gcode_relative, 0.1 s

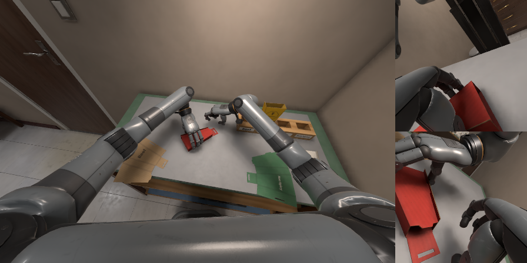R 609 -118 55, 8 16 -98, 41 89 18, 28, tips 18 16 108, 27 77 109, 6 44 75, -13 40 67. L 499 15 41, -18 -8 -98, 88 44 -20, 87, tips 17 8 123, 28 -97 125, 6 -94 125, -17 -92 121. Base. Camera 123 -3 631, 59 -2 -81, -4 -100 0

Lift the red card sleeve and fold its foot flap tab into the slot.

T1 G91 G1 X0.0 Y0.0 Z0.0 A0.0 B0.0 C0.0 S28.0
T2 G91 G1 X0.0 Y0.0 Z0.0 A0.0 B0.0 C0.0 S79.1
T2 M100 (thumb) 0.0 -11.2 1.7
T2 M100 (middle) 0.0 2.7 0.1
T2 M100 (ring) 0.1 -2.5 0.0
